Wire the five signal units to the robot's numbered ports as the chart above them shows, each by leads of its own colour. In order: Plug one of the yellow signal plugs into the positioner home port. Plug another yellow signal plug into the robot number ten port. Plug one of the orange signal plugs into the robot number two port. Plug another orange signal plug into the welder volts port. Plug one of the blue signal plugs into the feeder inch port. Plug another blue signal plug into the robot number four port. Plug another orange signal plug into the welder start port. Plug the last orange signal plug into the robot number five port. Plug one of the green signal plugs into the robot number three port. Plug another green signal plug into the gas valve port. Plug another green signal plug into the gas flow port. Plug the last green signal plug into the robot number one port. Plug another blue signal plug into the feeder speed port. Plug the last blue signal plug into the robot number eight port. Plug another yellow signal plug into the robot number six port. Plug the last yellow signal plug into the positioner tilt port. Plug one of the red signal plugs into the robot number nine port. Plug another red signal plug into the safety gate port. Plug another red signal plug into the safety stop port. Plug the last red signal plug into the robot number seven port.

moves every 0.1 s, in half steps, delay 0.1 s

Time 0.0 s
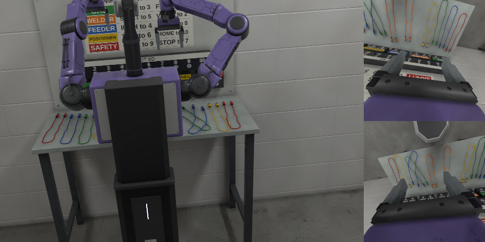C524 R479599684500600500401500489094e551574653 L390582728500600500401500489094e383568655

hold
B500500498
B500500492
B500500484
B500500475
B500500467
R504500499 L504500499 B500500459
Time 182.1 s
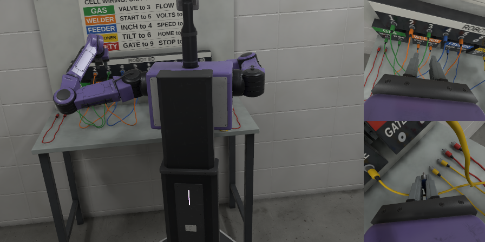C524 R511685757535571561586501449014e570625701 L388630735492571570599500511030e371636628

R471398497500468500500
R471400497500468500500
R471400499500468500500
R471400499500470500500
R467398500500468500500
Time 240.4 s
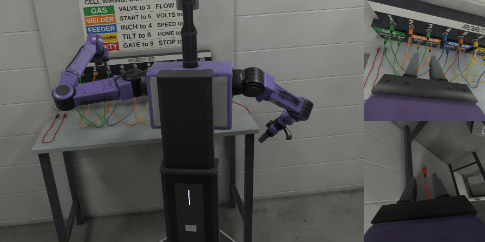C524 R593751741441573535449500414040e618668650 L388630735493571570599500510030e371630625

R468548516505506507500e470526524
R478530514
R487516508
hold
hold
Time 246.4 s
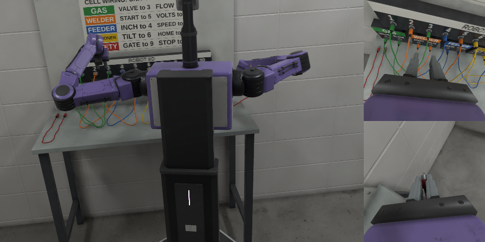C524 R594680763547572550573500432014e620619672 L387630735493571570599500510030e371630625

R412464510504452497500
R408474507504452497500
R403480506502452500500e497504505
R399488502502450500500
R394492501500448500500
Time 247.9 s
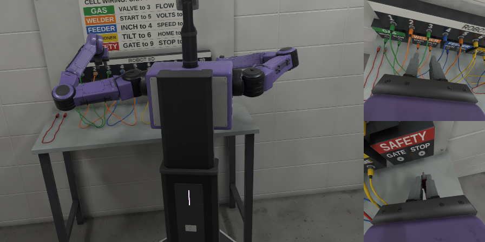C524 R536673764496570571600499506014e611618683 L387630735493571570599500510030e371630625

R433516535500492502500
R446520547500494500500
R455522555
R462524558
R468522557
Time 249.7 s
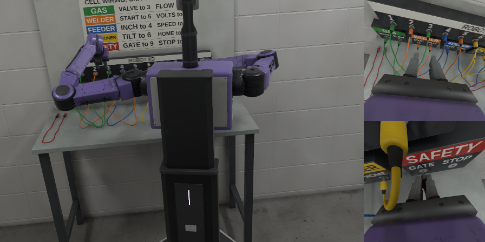C524 R518679781493572569599500511014e591623696 L387630735493571570599500510030e371630625

R500500522
R497500527
R498500531
R495502529
hold
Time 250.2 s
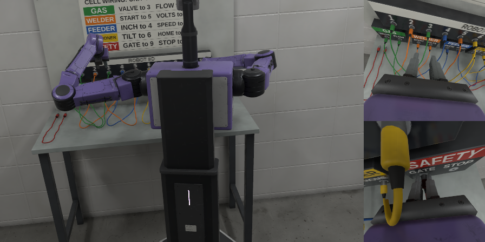C524 R518679783493573568599500511014e588623697 L388630734493571570599500510030e371630625

L499502504
hold
L497504507
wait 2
R498500509
R500500498e513510496
Re511510496
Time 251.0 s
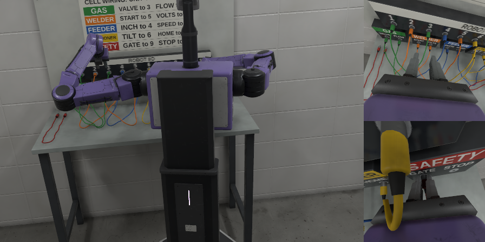C524 R518679783493573568599499511014e588623697 L388630734493571570599500510030e371630625

R499500496502500502500
hold
R500500498
L500500500
hold
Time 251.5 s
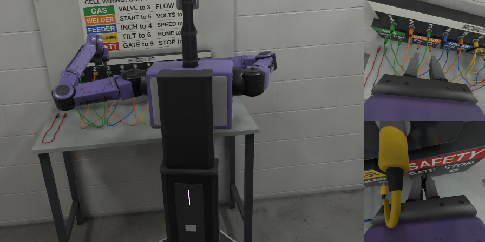C524 R518679783492572569599500511014e589625696 L387630735493571570599500510030e371630624

R500500498500500500515
hold
hold
hold
R501496494 L492502501
R502488479 L478502504500500502500
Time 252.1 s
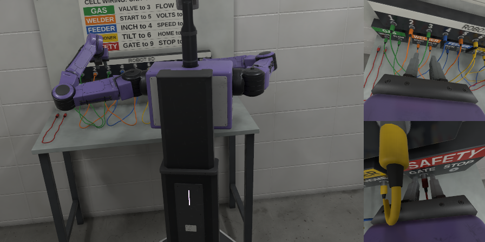C524 R518679783492572569599500511029e590625696 L387630735493571570599500510030e371630624

R507480460 L452508505
R516474444 L428516505500502502500
R527474436 L403530504
R536476432 L388542500500504500500
R543480433500500500500 L378552498
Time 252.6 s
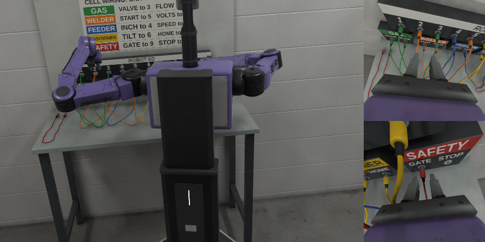C524 R522675773492571570599500511029e597621693 L373634736493571570600500509030e372632622

R549478436 L375560494500504500500e508510478
R557474445 L375564493
R565468457 L374566491
R580456471500502500500 L380564491500502500500
R598444482 L391562494
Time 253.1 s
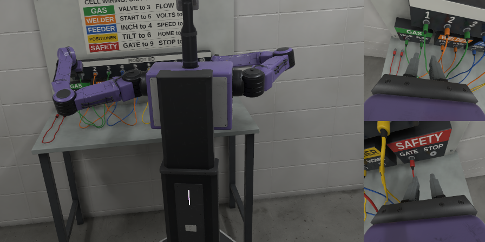C524 R533669763492571570599500511029e610618684 L349646735495571570600500507030e373634619

R614434489 L402562500502502502500
R624426491500500500500 L411564504502502502500
R626424491 L420566509
R628424491 L427568513500502502500
R626424491 L436572518
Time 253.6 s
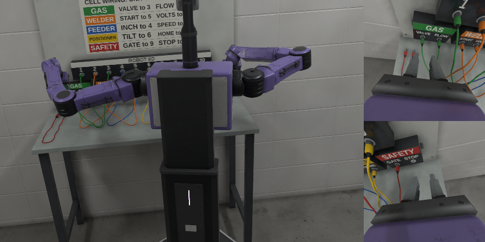C524 R556655760492571570599500511029e624615667 L331659735496571571600500505030e372637624

R629424493 L447574524
R629424493 L454580529500500500500
R629424493 L460586538e491500548
R626424491 L464596545
R624426491 L467606551500500500500
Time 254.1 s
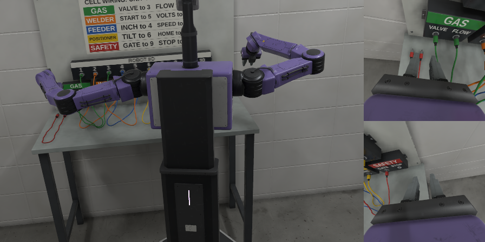C524 R581640759492571570599500511029e631614651 L321676741497571571600500504030e370637633

R610434492 L472604548
R588446494 L485588541
R558464495 L501566530500500502500
R532480498 L520546519
L524530510
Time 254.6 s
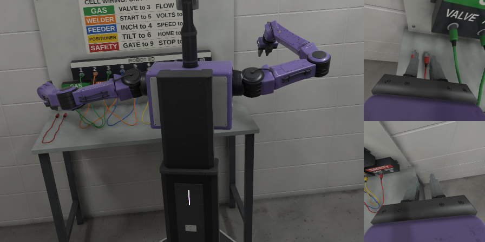C524 R598630758492571570599500511029e633614644 L319693749497571571600500504030e369638643

L521516504
hold
L504502501
hold
hold
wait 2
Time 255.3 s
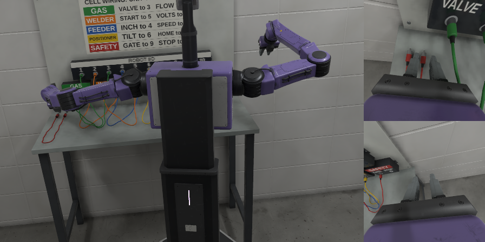C524 R598630758493571570599500511029e633614644 L321695749497571571600500504030e369639642

L501506504500498500500
L499514508500496500500
L499528514
L499538518500496498500
L499536518
L499530514
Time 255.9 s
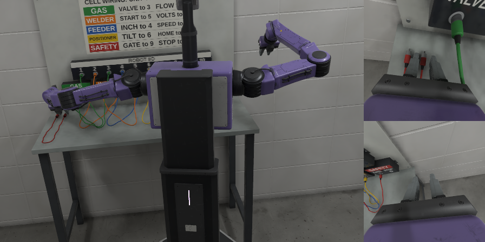C524 R598630758493571570599500511029e633614644 L321699751496571571600500506030e369639645

L498518511
hold
hold
L500500500500498502470
hold
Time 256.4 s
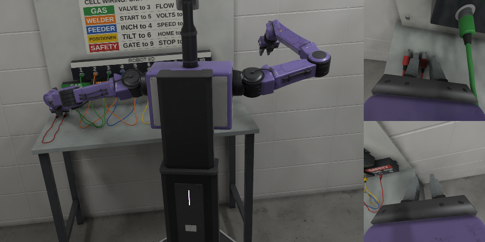C524 R598630758493571570599500511029e633614644 L321702753496571571600500507027e369639649

L502500498500500500500
hold
hold
L500500500
hold
hold
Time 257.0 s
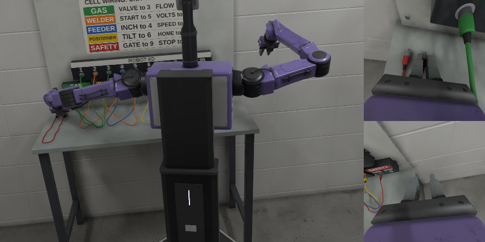C524 R598630758493571570599500511029e633614644 L321702753495571571600500507015e369639648

hold
L501484492
L499468484
L490452477500502500500
L481444475500504500500
L477442472496504501500
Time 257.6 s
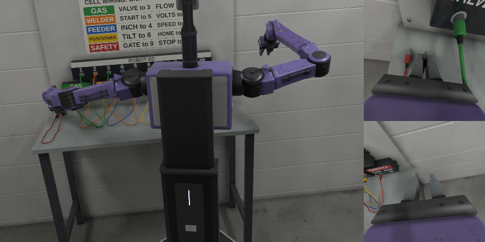C524 R598630758493571570599500511029e633614644 L320697751496571571600500506015e369639645

L481440465492504499500
L495428448486500499500
L507412430482498499500
L517398414475496498500
R502500498 L521390407473494499500
